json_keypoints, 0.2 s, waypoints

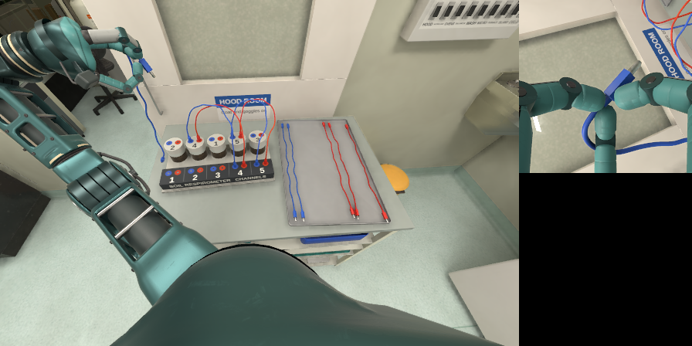R 578 178 1377, 56 -75 -37, 34 61 -72, 9, tips 0 -10 136, 15 9 134, -10 6 136. Base. Head -8 54. Camera 103 -10 1570, 58 -8 -81, -14 -99 0
{"arm": {"points": [511.8, 267.1, 1420.9, 573.5, 168.8, 1387.1, 583.3, 186.3, 1366.4], "thumb": [0.0, -9.7, 135.9], "index": [14.9, 8.6, 133.7], "middle": [-9.7, 5.6, 135.7]}, "base": [0.0, 0.0, 0.000], "head": [-0.144, 0.950]}

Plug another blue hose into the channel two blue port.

{"arm": {"points": [481.7, 269.3, 1424.4, 545.9, 175.7, 1384.1, 551.6, 188.0, 1369.5], "thumb": [0.0, -7.8, 134.3], "index": [14.6, 9.0, 133.7], "middle": [-5.8, 2.6, 132.7]}, "base": [0.0, 0.0, 0.001]}
